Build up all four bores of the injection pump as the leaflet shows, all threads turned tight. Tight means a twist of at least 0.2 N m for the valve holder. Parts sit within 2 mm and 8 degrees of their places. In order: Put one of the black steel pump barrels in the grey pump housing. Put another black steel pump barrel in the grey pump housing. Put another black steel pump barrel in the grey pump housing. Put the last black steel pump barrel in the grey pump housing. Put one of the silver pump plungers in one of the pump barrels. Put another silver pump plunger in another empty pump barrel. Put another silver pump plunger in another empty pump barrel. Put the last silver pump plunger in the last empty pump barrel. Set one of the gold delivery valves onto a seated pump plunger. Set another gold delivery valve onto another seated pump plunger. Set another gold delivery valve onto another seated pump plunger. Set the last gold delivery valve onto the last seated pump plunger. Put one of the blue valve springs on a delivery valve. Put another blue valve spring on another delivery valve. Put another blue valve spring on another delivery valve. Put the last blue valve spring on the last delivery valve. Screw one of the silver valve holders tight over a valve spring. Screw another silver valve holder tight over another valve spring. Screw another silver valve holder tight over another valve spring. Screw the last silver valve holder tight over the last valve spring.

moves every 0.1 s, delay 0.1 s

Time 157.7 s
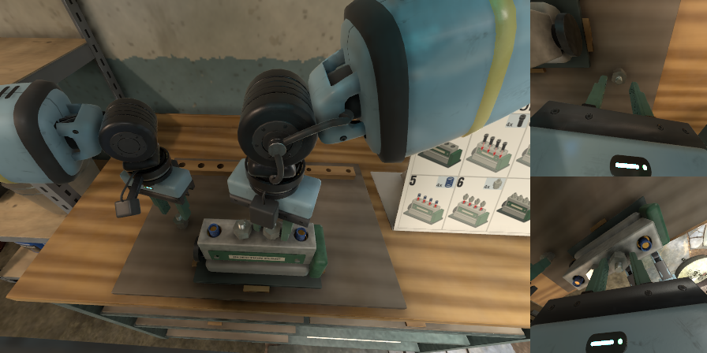C549 R501584291500600500597500474038e572501281 L449602310499600499404499526040e380534277 E503548

R500500500500444500500
R500500500500444500500e505512505
R500500500500445501500
R500500500500445501500
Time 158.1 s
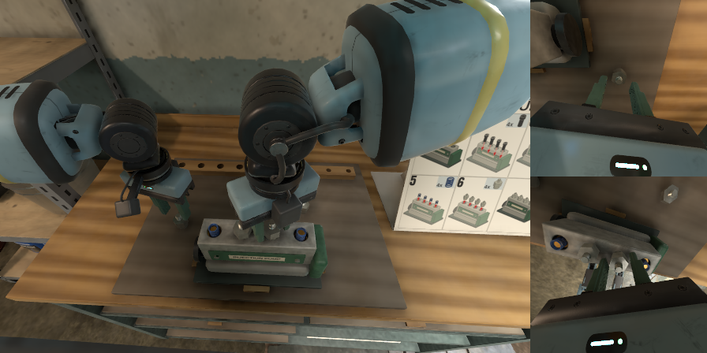C549 R501583291501600501584499555038e575508284 L449602310499600499404499526040e380534277 E503548

R500501500500444500500
R500500500500444500500e502512504
R500500500500444500500
R500500500500444500500e501509503
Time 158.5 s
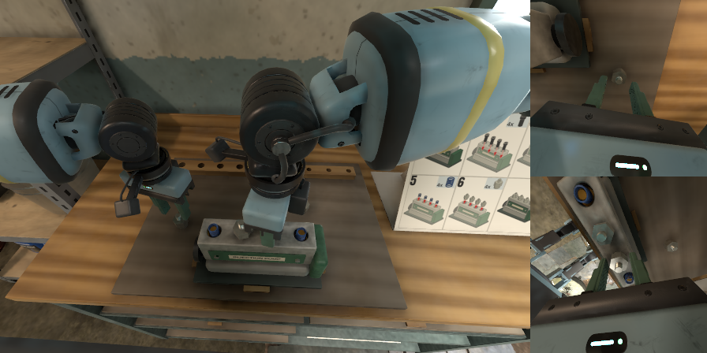C549 R501583291501600500516499599038e576514286 L449602309499600499404499526040e380534277 E503548

R500500500500444501500
R500500500500444500500
R500500500500445500500e501511503
R499500500500444500500
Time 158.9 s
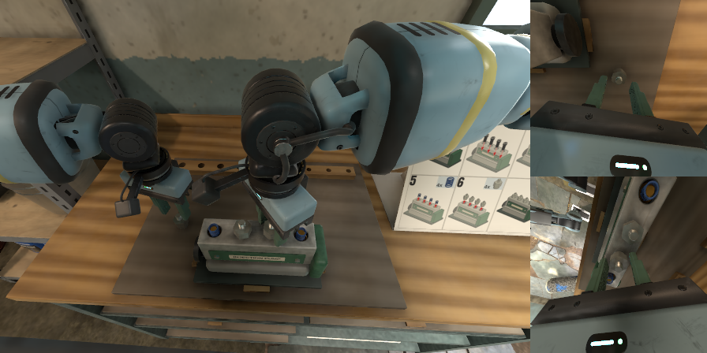C549 R501584291501600501437500578038e577519288 L449602310499600499404499526040e380534277 E503548

R500500500500444500500e501508502
R500500500500444500500
R500500500500445500500
R500501500500445500500e501508502
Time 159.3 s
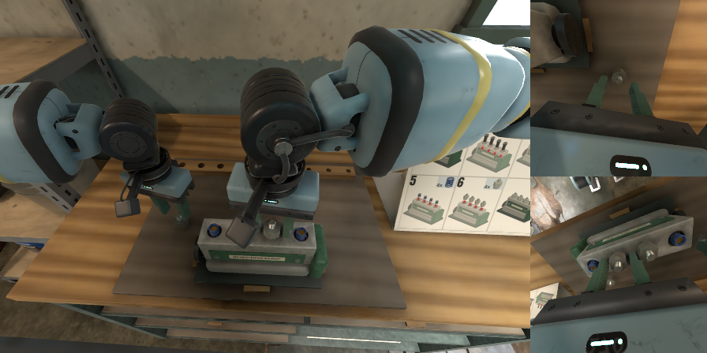C549 R501584291501600501400501505038e577523289 L449602310499600499404499526040e380534277 E503548

R500500500500445501500
R500500500500448500500
R500500500500454500500
R500500500500472500500e501500500
